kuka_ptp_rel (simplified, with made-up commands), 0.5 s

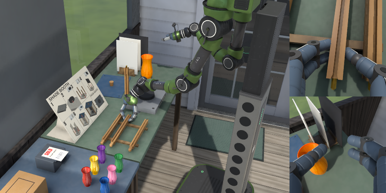R joints 21 -6 119 47 -64 60, 600 -335 1147, 84 -29 -47, -31 -95 4, 32, tips 0 -25 146, 12 23 146, -12 23 147. L joints -13 14 57 -55 -58 -144, 545 266 853, -16 60 -79, 98 21 -4, 15, tips 0 16 144, 12 -17 146, -12 -17 146. Torso joints 790. Base. Camera -376 1708 2123, 41 -73 -54, -87 -49 1

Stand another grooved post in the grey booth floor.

R: PTP_REL {A1 0.00, A2 0.04, A3 -0.06, A4 0.00, A5 0.00, A6 -0.01}
R: GRIP(32.0)
L: PTP_REL {A1 -3.27, A2 -5.54, A3 23.83, A4 15.29, A5 -9.47, A6 -7.27}
L: GRIP(0.4)
